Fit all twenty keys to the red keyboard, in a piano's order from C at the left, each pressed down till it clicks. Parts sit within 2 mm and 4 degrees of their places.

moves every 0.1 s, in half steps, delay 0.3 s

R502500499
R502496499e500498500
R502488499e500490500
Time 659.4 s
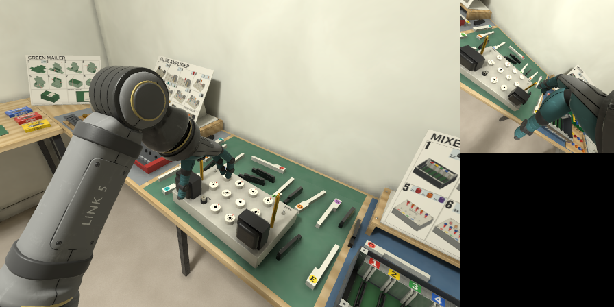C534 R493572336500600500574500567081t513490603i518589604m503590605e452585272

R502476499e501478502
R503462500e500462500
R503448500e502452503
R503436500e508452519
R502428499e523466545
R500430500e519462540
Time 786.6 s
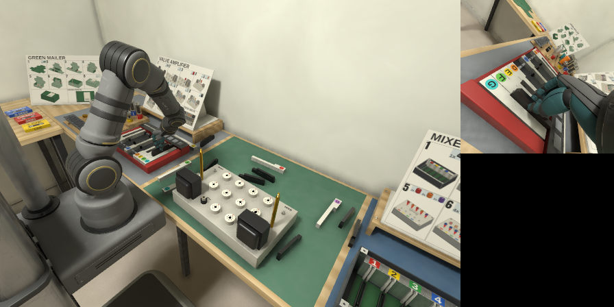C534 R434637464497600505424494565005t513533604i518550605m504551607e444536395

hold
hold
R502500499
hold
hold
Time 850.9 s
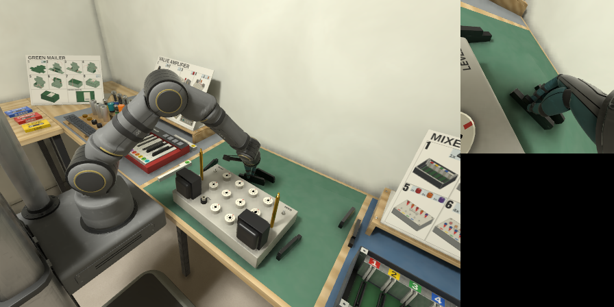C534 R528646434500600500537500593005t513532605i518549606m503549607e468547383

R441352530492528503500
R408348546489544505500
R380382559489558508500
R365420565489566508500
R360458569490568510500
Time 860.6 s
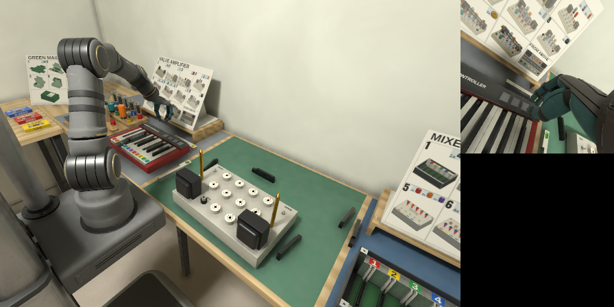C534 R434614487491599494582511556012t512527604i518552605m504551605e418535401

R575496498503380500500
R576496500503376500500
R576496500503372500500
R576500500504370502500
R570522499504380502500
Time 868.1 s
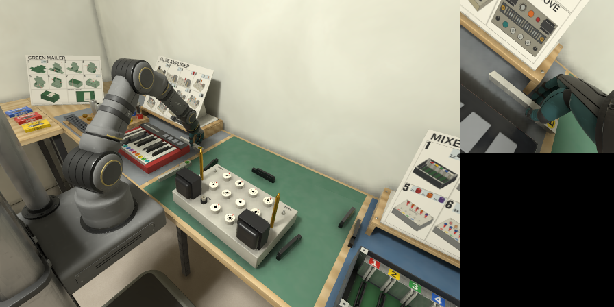C534 R466648493476597504562512578021t512523604i517556605m504557605e439548415

hold
Rt501511500i501494500m500493501
hold
Rt501510500i500494500m500493500
Rt501507499i500493499m500494498
Rt501512497i500494499m499491497
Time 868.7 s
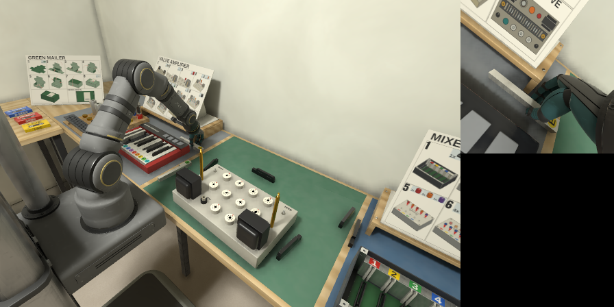C534 R466649493476597504562512578013t513527604i518553606m504553606e439549415

Rt501516495i500494499
Rt502520493i499493499
Rt501521493m501493497
Rt501521492
hold
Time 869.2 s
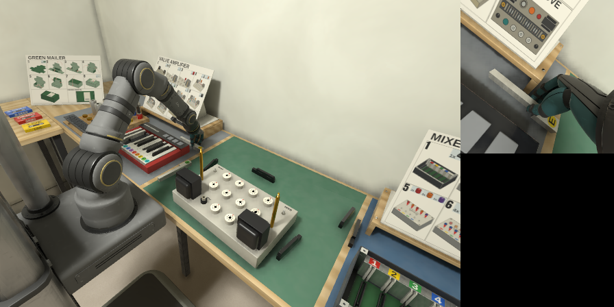C534 R466649493476597504562512578008t513530605i519551606m502550607e439549415

hold
R502490499
R499472498
R491426494500506500500
R478380486502514499500
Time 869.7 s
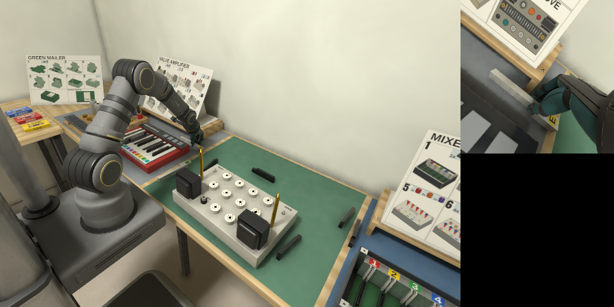C534 R466649493476597504562512578007t513532605i518552607m503552607e439549415

R453344472502530499500
R427330456502544499500e382422405
R404334446502558499500e385430391
R388360443502570499500e405446391
R378386443500578497500
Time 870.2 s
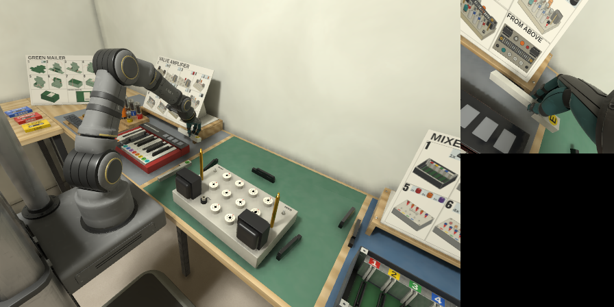C534 R463635492477597506566511574007t513533605i518553607m503552607e431541410

R365412449502586496500
R342436461501602492500
R318458480501614492500
R304480508500620490500
R300500530499618491500
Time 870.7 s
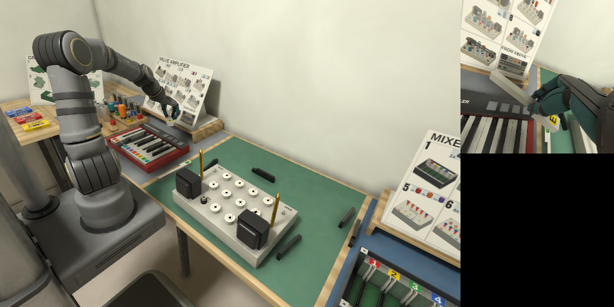C534 R439608481483597516593511535007t513533605i518553607m503552607e413531391

R312540544498606494500
R334586550497592495500
R376634540496568498500
R421666527496546501500
R458656513
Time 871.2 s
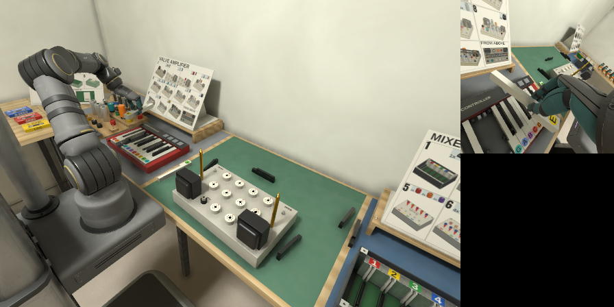C534 R405605485504597522592505462007t513533605i518553607m503552607e391544402

R484618504498512501500
R494570502
R500536500
hold
hold
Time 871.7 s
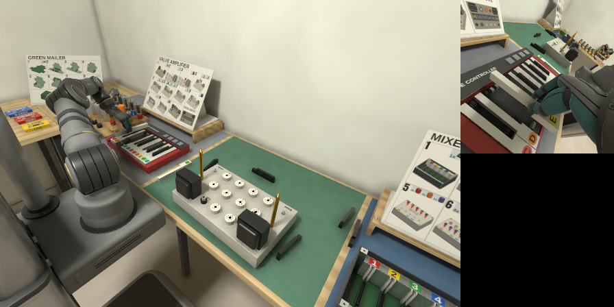C534 R391631489510598519579504439007t513533605i518553607m503552607e385571419

hold
R502498499
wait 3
R500504500500498493500
R497510500497498485500
R496516501496498481500
R496522501496498484500
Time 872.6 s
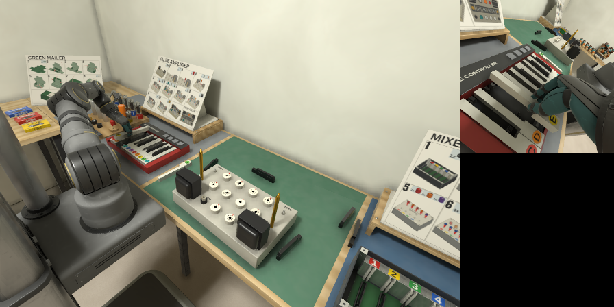C534 R391634489510598519579504439007t513533605i518553607m503552607e385573420

R498522501497498490500
R500524500
R502520499500500497500
R502518499
R502512499
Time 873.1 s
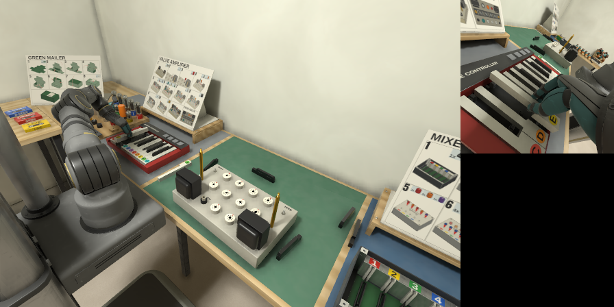C534 R390637489519597517580495440007t513533605i518553607m503552607e385580422

R502508499
hold
hold
hold
hold
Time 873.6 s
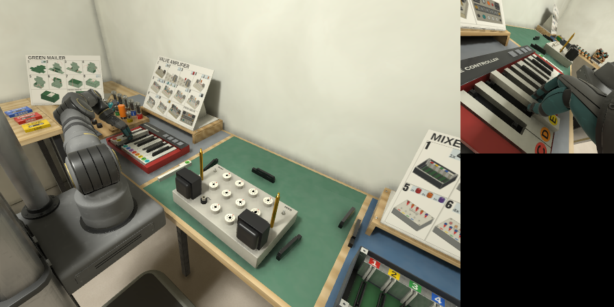C534 R390640489520596517580494440007t513533605i518553607m503552607e385582422

hold
Rt499501499i500495499m500496498
Rt501500500i500499500m500499500
Rt500499500i500501500m500501500
Ri500503500m500502500
Rt500499500i500503500m500503500
Rt500498500i500503500m500503500
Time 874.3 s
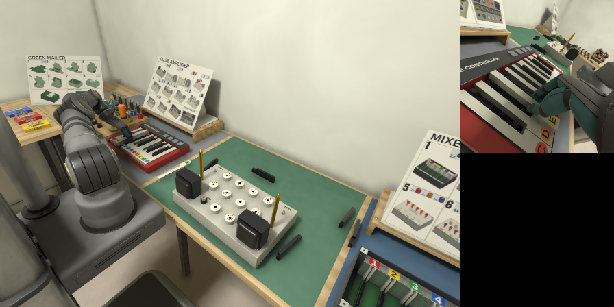C534 R390640489520596517580494440009t513530605i518552607m503552607e385582423

Rt500492499i499505499m500506499
Ri500502498m501503498
Rt500495499i500500498m501500498
hold
Ri500499500m500498500
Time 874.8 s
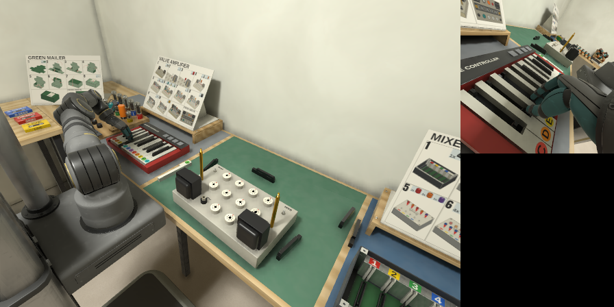C534 R390640489520596517580494440017t513528605i518557607m503557607e385582423

Ri500499500
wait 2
R503492500500500503500
R503476500502500506500
R504468509503502515500
R508470521505504524500
R509484530504504529500
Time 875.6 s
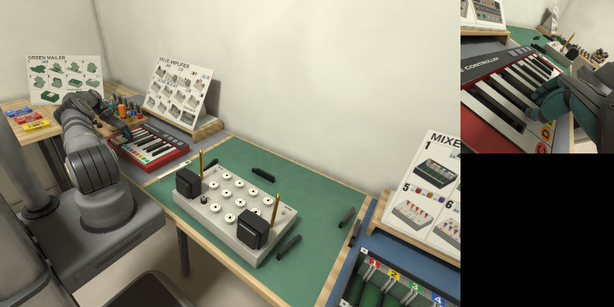C534 R390640489520597517580494440020t513523604i518556605m503556605e385582423

R509500530503502528500
R508512521502502520500
R505522511
R502524503
R501524502
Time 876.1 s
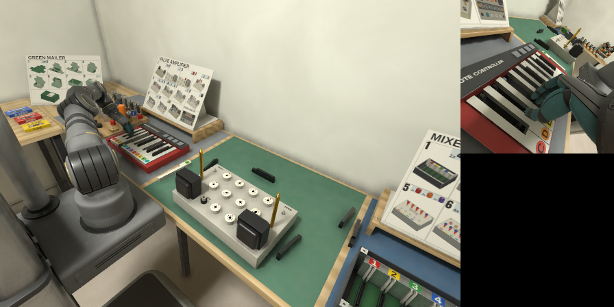C534 R391636493507598519579506439021t513523604i518556605m503556605e388579424

R502518499
hold
hold
Rm500502502
Rm500503502
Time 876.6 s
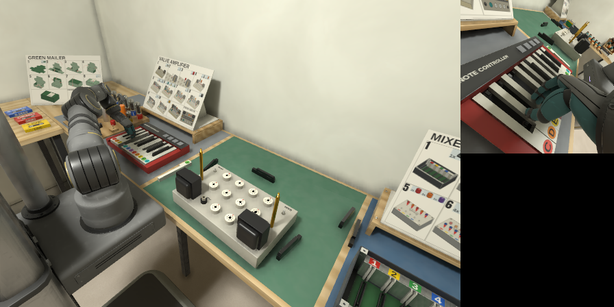C534 R391640495503598519578510438020t513523604i518556605m504554604e390580425

hold
Rm500504503
R500506500m500505503
R500498500m499505503
R502484499m499506503
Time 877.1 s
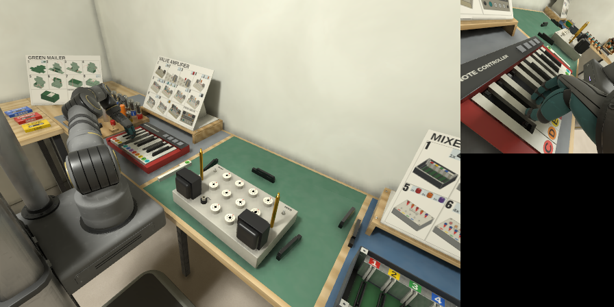C534 R391640494503598519578510438019t513523604i518556605m504554604e390580425

R505466497m499506503
R518452487500500500500
R541442471497502500500m500499500
R574450445494502499500m501497498
R613468414491504501500e495382435
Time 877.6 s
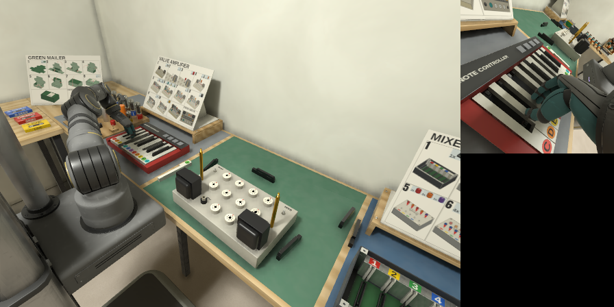C534 R391639494502598519578510438021t513523604i518556605m503557606e390579425

R646484385487504502500m500498499e508378428
R670494366485506503500e521388430
R681498358482506503500e539400438
R686500354482508503500
R683502357482506503500
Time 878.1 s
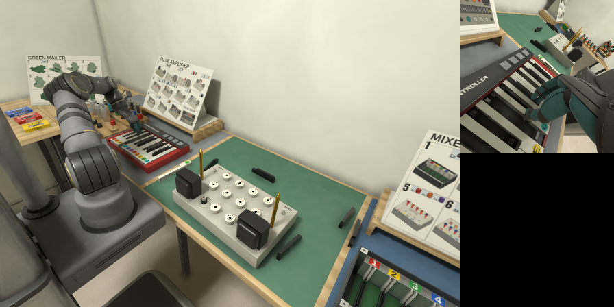C534 R402631486502599517577509437021t513523604i518556605m504557605e389560416

R675502362482506503500
R650510380484506502500
R616526407
R579542438493504500500
R544552466
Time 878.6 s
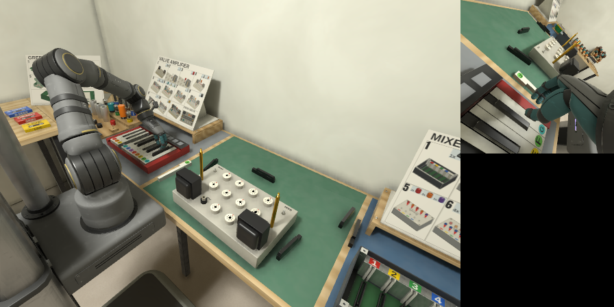C534 R439630457500600506574504433021t513523604i518556605m503556605e398543405

R523548484
hold
hold
hold
hold
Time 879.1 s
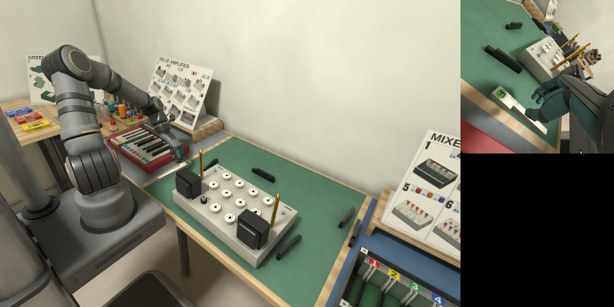C534 R455637445500600501573501431021t513523604i518556605m503556605e402543407

hold
R502518499
R502534499500498500500
R503546500
R503546500
R503538500
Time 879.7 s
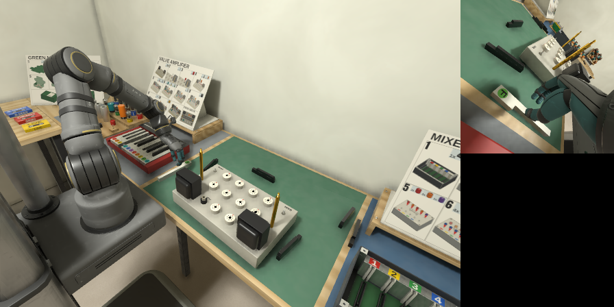C534 R455640445500600501573501431021t513523604i518556605m503556605e402544408

R502528499
R502516499
hold
hold
hold
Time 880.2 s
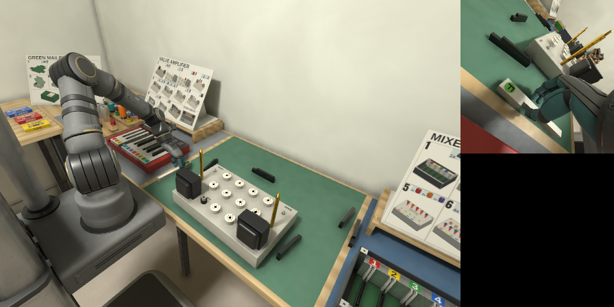C534 R455648445500600500573500432021t513523604i518556605m503556605e401548413

hold
Rt501511500i500494500m500493500
hold
Rt501510500i500494500m500493500
Rt500508499i500493499m500495499
Rt500511497i500493499m501492498
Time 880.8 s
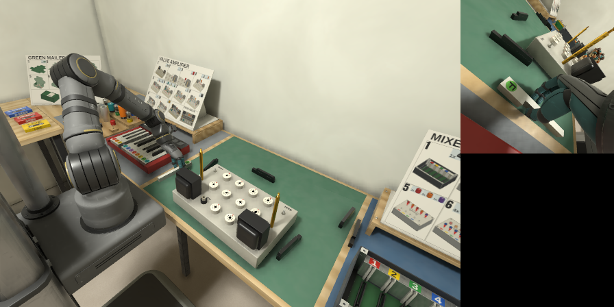C534 R455649445500600500573500432018t513525604i518555606m503555605e401548413

Rt500516495i500493499m501491497
Rt500518494i500492498m501490497
Rt500520493m500489496
Rt499520493i499492498m500488494
hold
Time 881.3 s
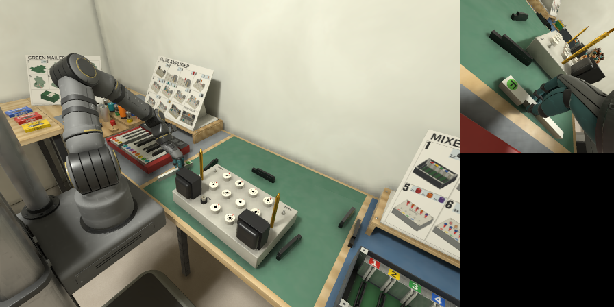C534 R455648445500600500573500432008t514530605i518550606m504550606e401548413

hold
R502486499
R500466500500498500500
R493428505501488502500
R485398510502474503500
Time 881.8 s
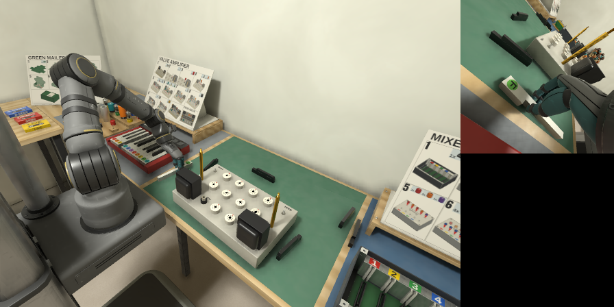C534 R455648445500600500573500432007t513530606i519550607m503549606e401548413

R472398523505448507500
R456420534505424511500
R439452546505400514500
R431476555503384515500
R424490559502374516500
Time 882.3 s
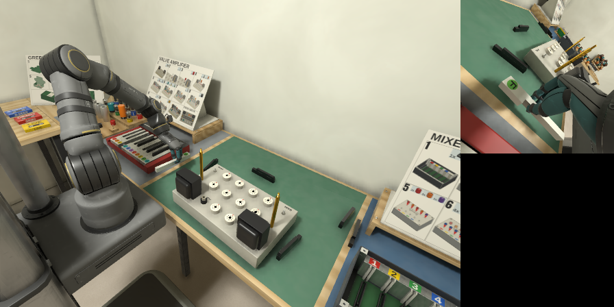C534 R453636446499600502580502440007t513530606i518550607m503549606e402540404

R421498562500370514500
R419500563499370513500
R417498562499370508500
R417498562499370506500
R417498562500370503500
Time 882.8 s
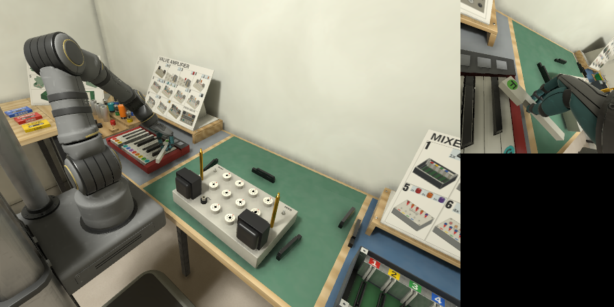C534 R440630456488599498599512509007t513530606i518550607m503549606e408532391

R418498564501370502500
R418498564503370500500
R418498561507370500500
R418500561510370500500
R420500560514370502500
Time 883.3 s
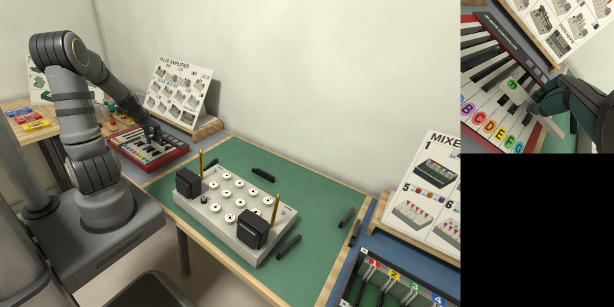C534 R424630467491599487557516581007t513530606i518550607m503549606e413531389

R420498560516370506500
R422496559517374510500
R425492556517382513500
R439492549515402514500
R454496538510424515500
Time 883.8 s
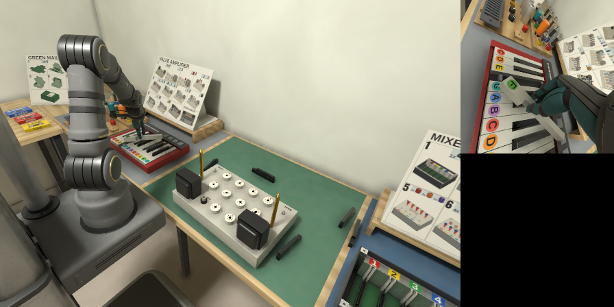C534 R408631479504599489476512596007t513530606i518550607m503549606e422533398

R473510524505452511500
R485522513503472508500
R493522505
hold
R502506499
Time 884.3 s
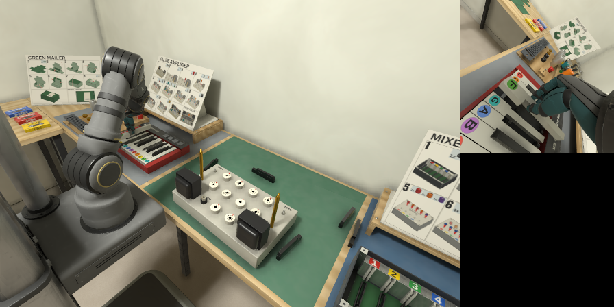C534 R397631488502600499423502564007t513530606i518550607m503549606e436542409

R502502499
hold
hold
hold
hold
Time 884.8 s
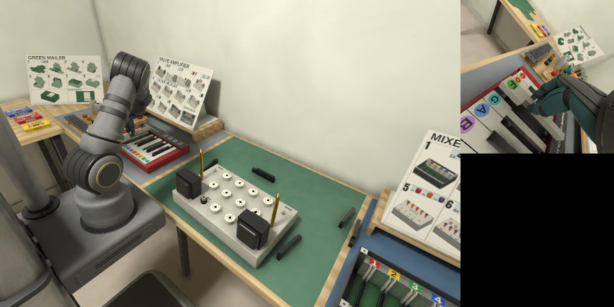C534 R396633488500600500419500559007t513530606i518550607m503549606e438545412

hold
R502506499500498503500
R500514500497494507500
R500522500499494508500
R500526500
R502524499
R502522499
R502516499
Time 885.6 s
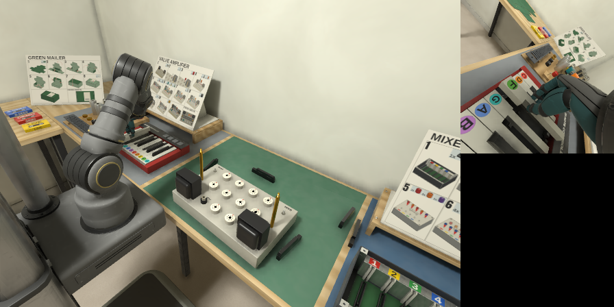C534 R395635488498600499418499558007t513530606i518550607m503549606e440547413

R502512499
hold
hold
hold
hold
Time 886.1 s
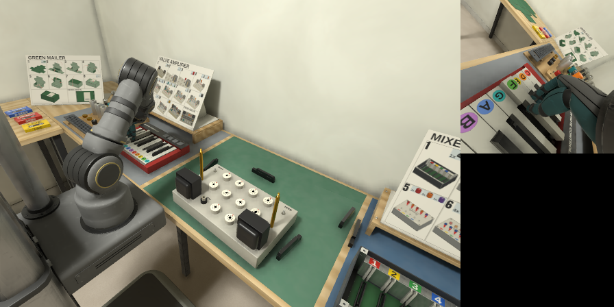C534 R395639489496600499418498557007t513530606i518550607m503549606e442550415

hold
Rt498503499i500496499m500499499
Rt500501500i500499500m500499500
Rt500499500i500501500m500501500
Ri500502500m500502500
Rt500499500i500503500m500503500
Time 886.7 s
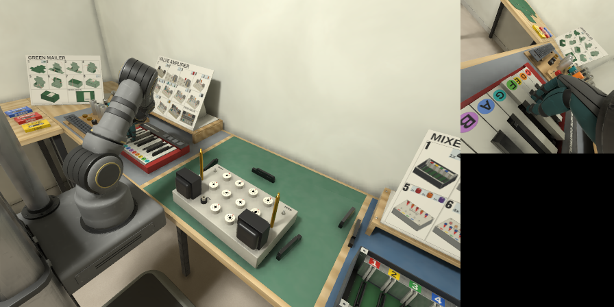C534 R395640488496600499418498557008t513529606i519550607m503549606e442550415

Rt500498500i500503500m500503500
Rt500493499i499506499m500508500
Rt500495498i499504498m501507499
Ri499502499m501504499
Rt499499499m500499499
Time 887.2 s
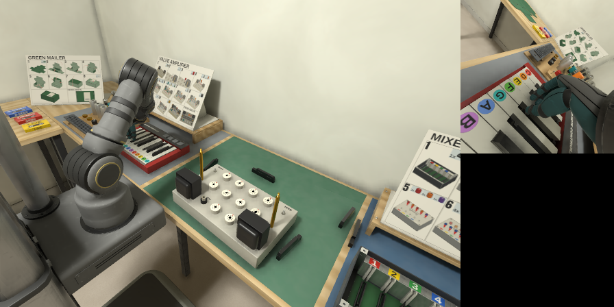C534 R395640488496600499418498557013t513527606i519553607m503552606e442550415

Rt499500500i500499500m500498500
hold
Rt500501500
hold
R502492499499500498500
R503478498498502497500
R508472497496506491500
R518476494494510485500
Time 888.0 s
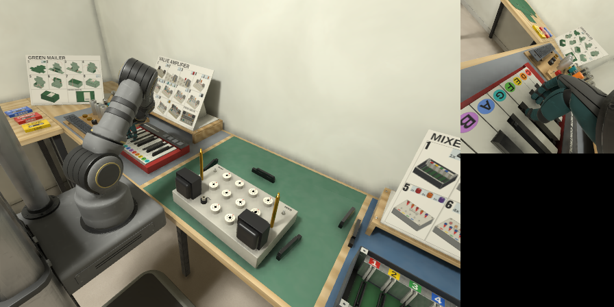C534 R395640488496600499418498557021t513523604i518556606m503556605e442550415

R523488494493512480500
R521500492493512483500
R515510494493508487500
R511520495
R506524498
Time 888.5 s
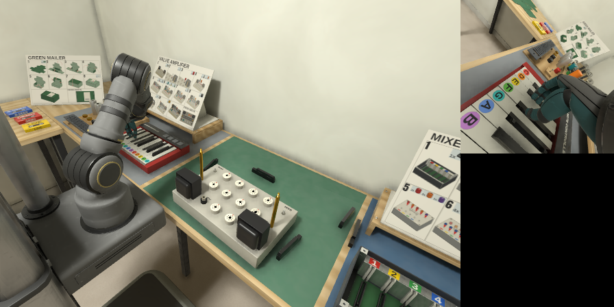C534 R397637488503600496420504560020t513523604i518556606m503556605e437546413

R504524499
R503518500
hold
hold
hold
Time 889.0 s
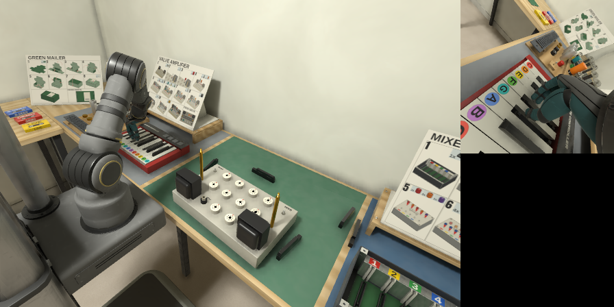C534 R399640487508599493423510563020t513523604i518555605m503556605e435546414

R503502498
R502492499500500500500
R503478498
R508464497500502500500
R527458490500508500500
R554462483501518502500e504468460
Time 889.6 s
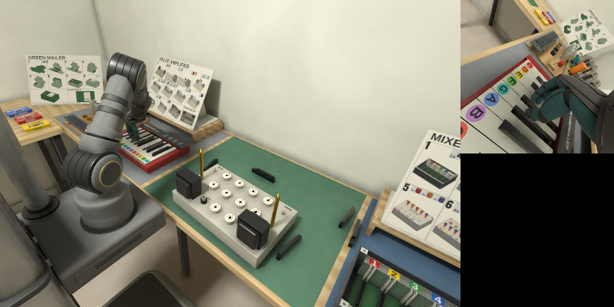C534 R399640487507600493423510563020t513523604i518555605m503555605e435546414

R597474470501530502500
R635486458501542502500
R666494447501552502500
R683498440504558502500
R692498438504562502500
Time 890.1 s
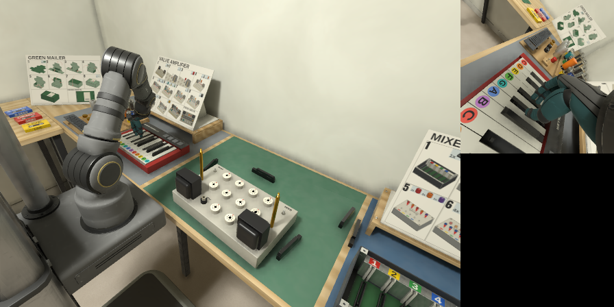C534 R408633485506600493429509570020t513523604i518556605m503556605e436541408

R695500436503564500500
R695500436503564500500
R695500436503564500500
R695500436503562500500
R695500436503562500500
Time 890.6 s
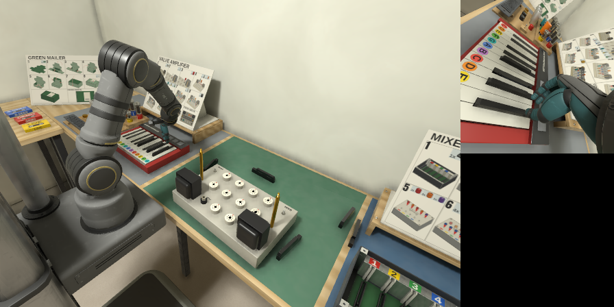C534 R442633474502600494461506592020t513523604i518556605m503556605e443536395

R695500436503562500500
R695500436504564499500
R695500436503564498500
R694500437503564498500
R694500437503562498500
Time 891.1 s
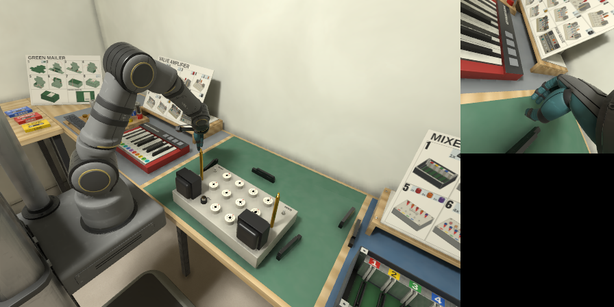C534 R479633462499600496501504600020t513523604i518556605m503556605e449535387

R694500437503562498500
R687500438503560498500
R674500441502558496500
R644502453502548496500
R610504465500536497500
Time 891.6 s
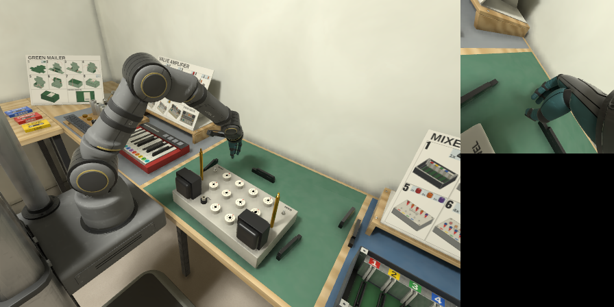C534 R516633450498600499542502591020t513523604i518556605m503556605e458540386

R568516481500522497500
R537524490500512497500
R516524496
hold
hold
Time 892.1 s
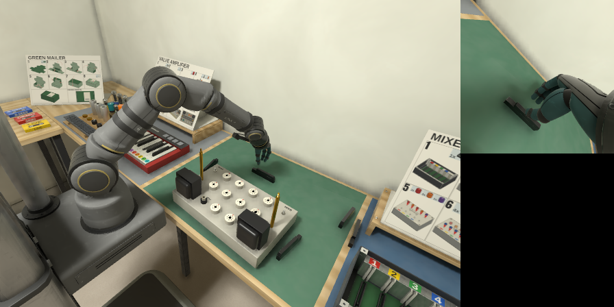C534 R540634442499600500565501576020t513523604i518556605m503556605e465547389

R498502501
hold
hold
hold
hold
